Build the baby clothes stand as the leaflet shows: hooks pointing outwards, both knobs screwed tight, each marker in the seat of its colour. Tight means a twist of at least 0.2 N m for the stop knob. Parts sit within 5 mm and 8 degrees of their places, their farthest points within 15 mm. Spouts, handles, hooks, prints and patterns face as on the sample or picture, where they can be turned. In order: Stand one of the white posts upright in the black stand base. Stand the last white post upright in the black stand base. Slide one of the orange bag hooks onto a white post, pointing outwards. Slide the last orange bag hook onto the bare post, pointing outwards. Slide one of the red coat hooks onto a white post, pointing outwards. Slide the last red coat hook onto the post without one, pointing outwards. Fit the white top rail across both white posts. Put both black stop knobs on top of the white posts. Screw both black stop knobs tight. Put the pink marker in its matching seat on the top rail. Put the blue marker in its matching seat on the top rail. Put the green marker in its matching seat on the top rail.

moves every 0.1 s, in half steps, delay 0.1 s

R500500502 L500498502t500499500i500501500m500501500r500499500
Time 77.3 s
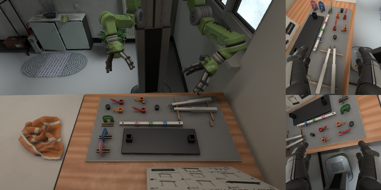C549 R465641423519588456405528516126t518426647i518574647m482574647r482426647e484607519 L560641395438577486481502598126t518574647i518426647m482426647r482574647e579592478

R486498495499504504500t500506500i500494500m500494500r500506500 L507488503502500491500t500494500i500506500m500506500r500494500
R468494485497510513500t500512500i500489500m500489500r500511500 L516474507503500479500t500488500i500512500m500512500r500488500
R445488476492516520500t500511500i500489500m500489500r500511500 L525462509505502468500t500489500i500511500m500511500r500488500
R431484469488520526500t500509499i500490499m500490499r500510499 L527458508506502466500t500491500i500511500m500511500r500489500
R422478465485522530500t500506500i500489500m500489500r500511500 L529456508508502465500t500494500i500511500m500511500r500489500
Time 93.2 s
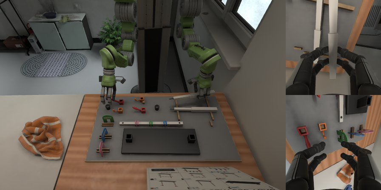C549 R447667386489588455490454412040t518472647i518528647m482528647r482472647e465660472 L579671399508600501484500599013t518513646i518484646m482485646r482514645e569630470

B523454475
B527447471
B528446470
B527449472
B523456476
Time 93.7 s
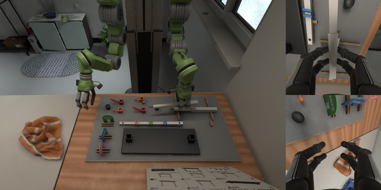C549 R411668377486589456482454413040t518472647i518528647m482528647r482472647e436660461 L543671377509600501494500600013t518513646i518484646m482485646r482514645e540630450

B517467481
B510481489
hold
hold
hold
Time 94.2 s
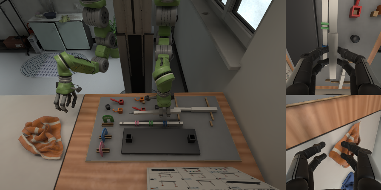C549 R393668375484589457478454414040t518472647i518528647m482528647r482472647e426660459 L526671369509600500498500600013t518513646i518484646m482485646r482514645e529630443

hold
hold
hold
hold
hold
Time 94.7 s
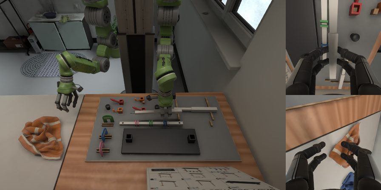C549 R394668375484589457478454414040t518472647i518528647m482528647r482472647e426660458 L526671369509600500498500600013t518513646i518484646m482485646r482514645e529630443

hold
hold
L488492494490492511500
Re500498498 L476486487482482519500e504524509
L472482486477478524500
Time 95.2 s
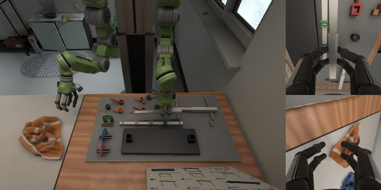C549 R394667375484589457478454414040t518472647i518528647m482528647r482472647e426660458 L525670368505600496494504600013t518513646i518484646m482485646r482514645e529632444

L472484486477478524500
L474484486477478524500
L472486486476478522500
L472486486476478522500
L472484484477478524500
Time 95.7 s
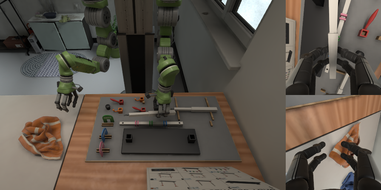C549 R394667375483589457478454414040t518472647i518528647m482528647r482472647e426660458 L517667363488596475473521594013t518513646i518484646m482485646r482514645e530638450

L472484484477478524500i500544469r500459473
L472486486477478524500
L470486486477478524500
L470484486477478524500
L470486486477478524500
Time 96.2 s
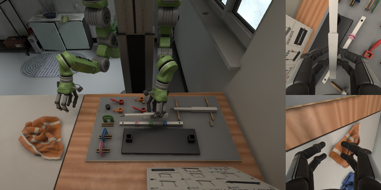C549 R394667375484589457478454414040t518472647i518528647m482528647r482472647e426660458 L509663358477585453450530581013t518513646i518484646m482485646r482514645e530644457

L472486486477478524500
L472486484476478522500
L470486485476478522500
L470486486475478524500
L470486486475478524500
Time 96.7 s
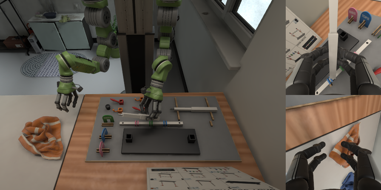C549 R394667375484589457478454414040t518472647i518528647m482528647r482472647e426660458 L501660353473569433429533562013t518513646i518484646m482485646r482514645e530651465

L470486485477478524500
L470486485476478522500
L470488485476478522500
L470488485475478524500
L470486485475478524500
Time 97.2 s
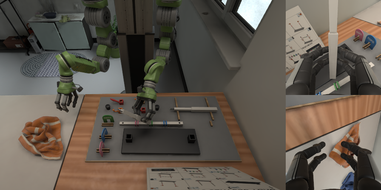C549 R394667375484589457478454414040t518472647i518528647m482528647r482472647e426660458 L494656348476548415413528540013t518513646i518484646m482485646r482514645e529656469

L470486485477476524500
L468486485476478522500
L468486485476478522500
L468486485476478522500
L469488483477478524500
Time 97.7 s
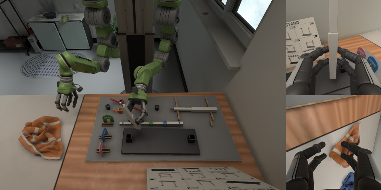C549 R394667375483589457478454414040t518472647i518528647m482528647r482472647e426660458 L486653343487525404403515517013t518513646i518484646m482485646r482514645e527660468

L472498484476478522500
L474504486478482520500
L482512492486488511500
L493516497495496505500
L500512502
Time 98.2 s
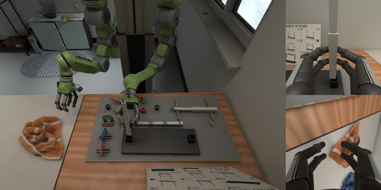C549 R394667375484589457478454414040t518472647i518528647m482528647r482472647e426660458 L479654338499508400400501501013t518513646i518484646m482485646r482514645e522664464

hold
hold
Lr500460474
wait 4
L502496501
hold
hold
hold
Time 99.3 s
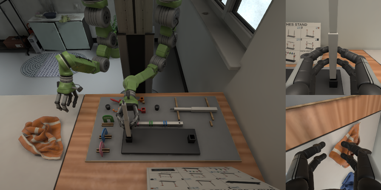C549 R394667375484589457478454414040t518472647i518528647m482528647r482472647e426660458 L479655338499508400400501501013t518513646i518484646m482485646r482514645e523664464

L500502500
L497508497500498500500
L498512499
L500512500
L500510502
L502512501
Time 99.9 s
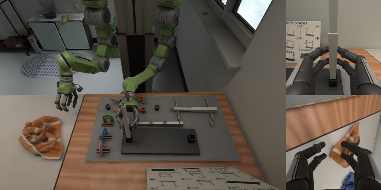C549 R394667375484589457478454414040t518472647i518528647m482528647r482472647e426660458 L479657338500508400400501500013t518513646i518484646m482485646r482514645e522665463

L503516503
L502522501
hold
L502512501t500468479
hold
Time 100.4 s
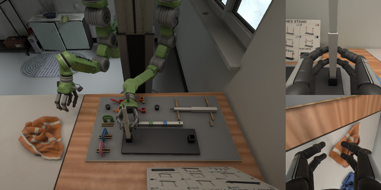C549 R394667375484589457478454414040t518472647i518528647m482528647r482472647e426660458 L479660338500507400400501500013t519513645i518484646m482485646r482514645e522665463

hold
L500524502
L500540502
L502548501
L502544501
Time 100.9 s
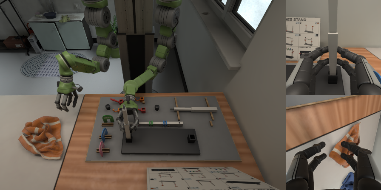C549 R394667375484589457478454414040t518472647i518528647m482528647r482472647e426660458 L479665338500507400400501500013t519513645i518484646m482485646r482514645e522666464

L502538501
L502532501
hold
L503520503
L502520501504500499500
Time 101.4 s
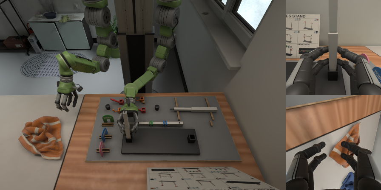C549 R394667375484589457478454414040t518472647i518528647m482528647r482472647e426660458 L479668338500507400400501500013t519513645i518484646m482485646r482514645e522667464

hold
hold
L503510503
L503500503t499475486i500536479m500535480r500468483
Lt500491496i500514495m500513495r500488496
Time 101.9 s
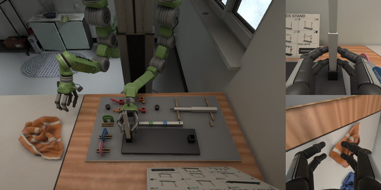C549 R394667375484589457478454414040t518472647i518528647m482528647r482472647e426660458 L479668338500508400400501501013t519513645i518484646m482485646r482514645e522667464

L502500501t500501500i500500501m500500501r500500501
Li500499500m500499500r500501500
L502500501t500501500i500499500m500499500
Lt500501499i500498499m500498499r500501499
Lt500505500i500495500m500495500r500505500
Lt500511500i500490500m500490500r500511500
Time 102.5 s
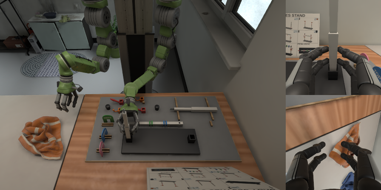C549 R394667375484589457478454414040t518472647i518528647m482528647r482472647e426660458 L479668338500509400400501501020t519517646i518481646m482482646r482517646e523667464

Li500493500m500492500
Lm500495500r500506500
Lt500501500i500499500
hold
hold
L502496526
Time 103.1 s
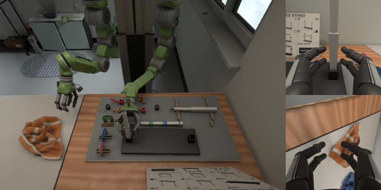C549 R394667375484589457478454414040t518472647i518528647m482528647r482472647e426660458 L479668338500509400400501501038t519527646i518473646m482473646r482527646e523667464

L506494550
L517494562504494493500
L528494557509486486500
L537494543514480480500
L544496529519478477500
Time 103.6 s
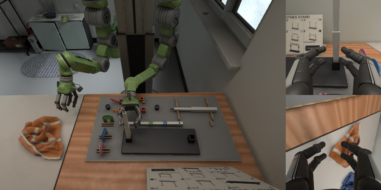C549 R394667375484589457478454414040t518472647i518528647m482528647r482472647e426660458 L483667350506513401400508495038t519527646i518473646m482473646r482527646e527667472

L550496521523478474500
L552496519525478474500
L552498519527480475500
L551496517529484477500
L552496519531486476500
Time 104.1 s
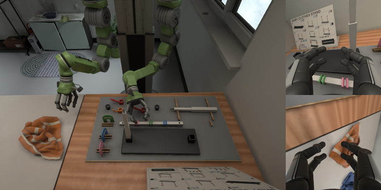C549 R394667375484589457478454414040t518472647i518528647m482528647r482472647e426660458 L496667355527530408407532482038t519527646i518473646m482473646r482527646e526664471

L552496519532488478500
L551498517532490480500
L553498516534492480500
L554498518537494481500
L554498518537498483500
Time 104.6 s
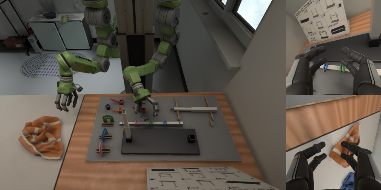C549 R394667375484589457478454414040t518472647i518528647m482528647r482472647e426660458 L509667360542548423416553488038t519527646i518473646m482473646r482527646e525661468

L553498516536500485500
L553498516536502485500
L554498518538504487500
L554498518538506489500
L553500516538508489500
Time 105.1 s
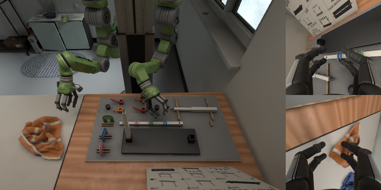C549 R394667375484589457478454414040t518472647i518528647m482528647r482472647e426660458 L523667364547565440424564509038t519527646i518473646m482473646r482527646e526657464

L553500516537510491500
L554498518537514493500
L554498518536516496500
L553498516536516496500
L553500516534518496500
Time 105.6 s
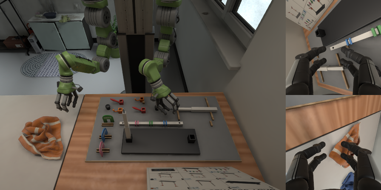C549 R394667375484589457478454414040t518472647i518528647m482528647r482472647e426660458 L536668369546578458431561539038t519527646i518473646m482473646r482527646e527653461

L551500517534520498500
L552500519533522499500
L551498517531524499500
L551500517531526501500
L551500517530526503500
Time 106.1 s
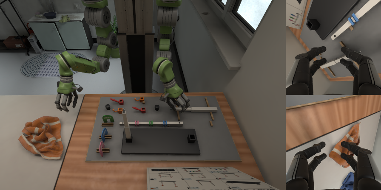C549 R394667375484589457478454414040t518472647i518528647m482528647r482472647e426660458 L549668374540588474442546567038t519527646i518473646m482473646r482527646e531649457

L551500517528526504500
L551500517527528502500
L551500517526530504500e518480488
Re500498502 L551500517524532505500e519474492
L549498517524532505500
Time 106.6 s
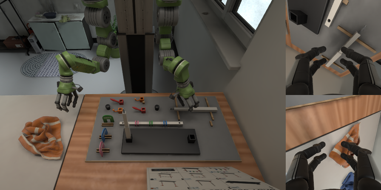C549 R394667375484589457478454414040t518472647i518528647m482528647r482472647e426659459 L562669378532594487461525589038t519527646i518473646m482473646r482527646e535644454

L547500518522532505500
L547500518520532506500
L547506518520534506500
Re500502498 L545512516518534506500e519490492
L536522512514528505500e513496495
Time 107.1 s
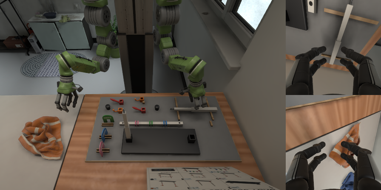C549 R394667375484589457478454414040t518472647i518528647m482528647r482472647e426660459 L574670382525597497489506599038t519527646i518473646m482473646r482527646e540641452

L525528509509522504500e508502498
L512530507506512501500e502508501
L505524505e499506504
L500514502e499504502
Le498502500
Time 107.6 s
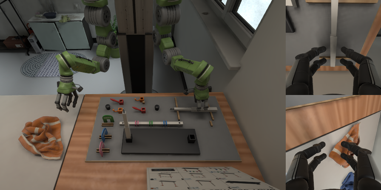C549 R394667375483589457478454414040t518472647i518528647m482528647r482472647e426660458 L578677384522598500502499600038t519527646i518473646m482473646r482527646e541642452

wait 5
L499500502
hold
hold
hold
L499518502
L499534502498502500500
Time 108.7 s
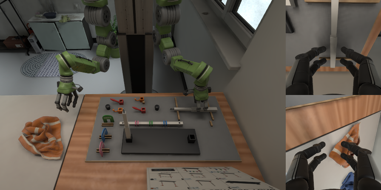C549 R394667375483589457478454414040t518472647i518528647m482528647r482472647e426660458 L578678384522597500501499600038t519527646i518473646m482473646r482527646e541642453

L498542500
L500536502t500499500i500502500m500502500r500498500
L500528502t500498500i500504499m500504499r500496499
L499520502t500487497i500520494m500520494r500480494
Lt500498501i500502501m500502501r500498501
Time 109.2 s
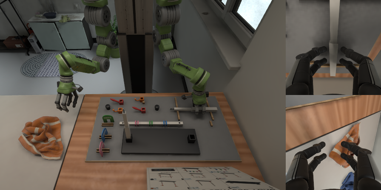C549 R394667375483589457478454414040t518472647i518528647m482528647r482472647e426660458 L578687384522597500502500600027t519523645i518480645m482479645r482521645e540647454

Lt500490497i500514496m500514496r500486496
L500500502t500505502i500492503m500492503r500507503
Lt500501502i500496502m500496502r500504502
Lt500498500i500505499m500505499r500494499
Lt500482492i500527488m500527488r500473488
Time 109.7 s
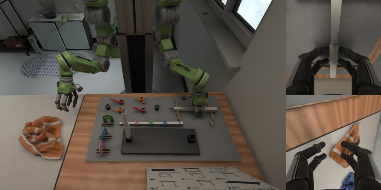C549 R394667375483589457478454414040t518472647i518528647m482528647r482472647e426660458 L578687384522597499502500600023t519520646i518481646m482481646r482520646e540647455

Lt500470484i500542475m500542475r500458475
Lt500470484i500541473m500541473r500458472
hold
Lm500540474
L500488502r500459473
L500480502
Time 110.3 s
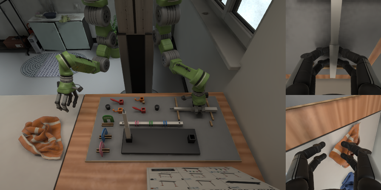C549 R394667375483589457478454414040t518472647i518528647m482528647r482472647e426660458 L578687384522598499502500600013t519516645i518486644m482486644r482515645e540647455

L498470500
L499466502
L499464502
L500470502
L500474500
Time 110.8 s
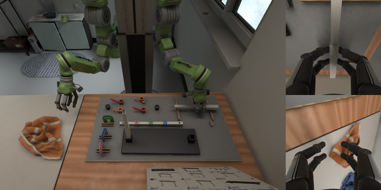C549 R394667375483589457478454414040t518472647i518528647m482528647r482472647e426660458 L578680384522597499502500600013t519516645i518486644m482486644r482515645e541643454

L500478500
hold
hold
hold
hold
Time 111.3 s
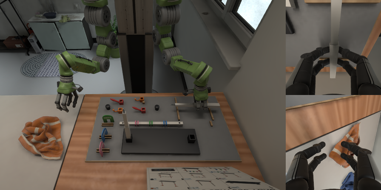C549 R394667375483589457478454414040t518472647i518528647m482528647r482472647e426660458 L578677384522597499502500600013t519516645i518486644m482486644r482515645e541642453

L498474499499498502500
L496456493495494505500
L495452487488488511500
L492464483482482519500e510486491
L491472478479478523500e513496495
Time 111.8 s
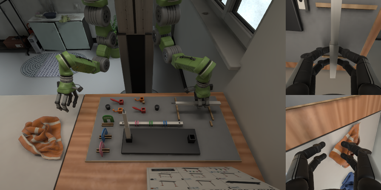C549 R394667375483589457478454414040t518472647i518528647m482528647r482472647e426660458 L577670381515599494494507600013t519516645i518486644m482486644r482515645e542637452

L490478476479476523500
L490478474479478523500
L488480474477478524500
L488480476477478524500e510506506
Re499500496 L488482476476476522500e509518502
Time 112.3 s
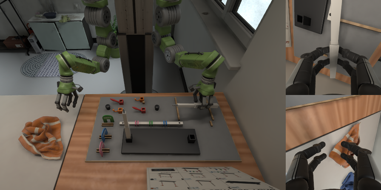C549 R394667375483589457478454414040t518472647i518528647m482528647r482472647e426660458 L574665373497597476471523593013t519516645i518486644m482486644r482515645e545637452

L488482476476476522500
L488480474477478524500
L488482476479478523500
L488480476479478523500
L488482474476478522500
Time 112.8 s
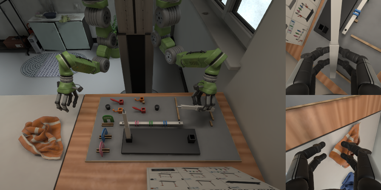C549 R394667375483589457478454414040t518472647i518528647m482528647r482472647e426660458 L570661366485588456448531579013t519516645i518486644m482486644r482515645e546640454

L488482476476478522500
L488484476479478523500
L486482477477476524500
L486482475477476524500
L486482477476478522500
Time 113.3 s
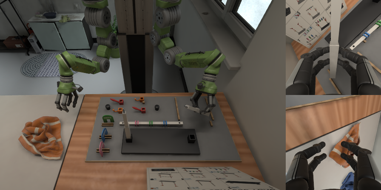C549 R394667375483589457478454414040t518472647i518528647m482528647r482472647e426660458 L567656358480574436427532560013t519516645i518486644m482486644r482515645e544644458

L486480475476478522500
L486484475479478523500
L486484475479478523500
L486482475477478524500
L486482475476476522500
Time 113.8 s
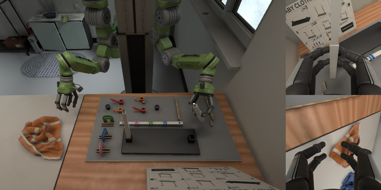C549 R394667375483589457478454414040t518472647i518528647m482528647r482472647e426660458 L564652350481556419411525538013t519516645i518486644m482486644r482515645e541649462

L486484477476476522500
L486482475477476524500
L486484475477478524500
L483482473477478524500
L486486475478478522500
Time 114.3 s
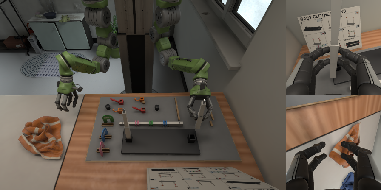C549 R394667375483589457478454414040t518472647i518528647m482528647r482472647e426660458 L560648342490535407402511515013t519516645i518486644m482486644r482515645e537653467

L486492475478478522500
L486500477480480519500
L490510486487488513500
L495514495
L498510500498498500500
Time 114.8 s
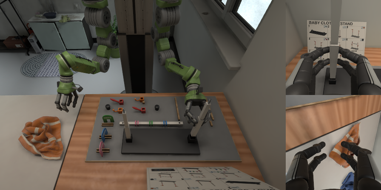C549 R394667375483589457478454414040t518472647i518528647m482528647r482472647e426660458 L558649337499522402400499501013t519516645i518486644m482486644r482515645e535656469

hold
hold
L500498502
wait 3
L500502500500502500500
L501508498
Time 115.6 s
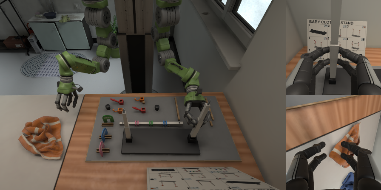C549 R394667375483589457478454414040t518472647i518528647m482528647r482472647e426660458 L558650337499522402400499501013t519516645i518486644m482486644r482515645e535656469

L501512498
L500512502
L500512502
L501514504
L500516502
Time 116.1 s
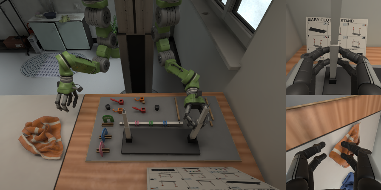C549 R394667375483589457478454414040t518472647i518528647m482528647r482472647e426660458 L558653336499522402400499501013t519516645i518486644m482486644r482515645e535657469

L499522502502500500500
hold
L500514502
hold
hold
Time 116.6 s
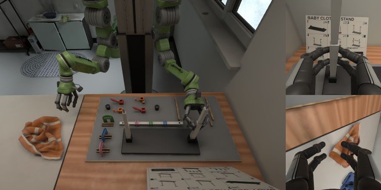C549 R394667375484589457478454414040t518472647i518528647m482528647r482472647e426660458 L558655336499522402400499501013t519516645i518486644m482486644r482515645e535658469

L500520502
L500536502
L500544502
L500540502
L500534502
